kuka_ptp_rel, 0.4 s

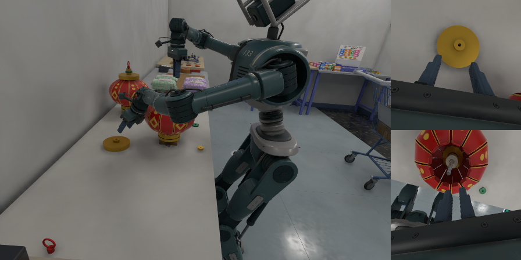R joints 102 44 -82 113 -75 101 42, 393 -158 1103, 0 0 -100, 49 -87 0, 14. L joints 71 14 -90 75 49 -55 47, 603 -16 875, 52 -24 -82, -42 -91 0, 52. Torso joints 419. Base. Camera 313 933 1319, -3 -91 -41, -100 -1 8

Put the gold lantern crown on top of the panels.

R: PTP_REL {A1 -0.07, A2 0.03, A3 -0.04, A4 0.02, A5 -0.08, A6 -0.07, A7 -0.04}
L: PTP_REL {A1 -2.70, A2 -7.44, A3 0.08, A4 -14.28, A5 1.22, A6 5.71, A7 -5.34}
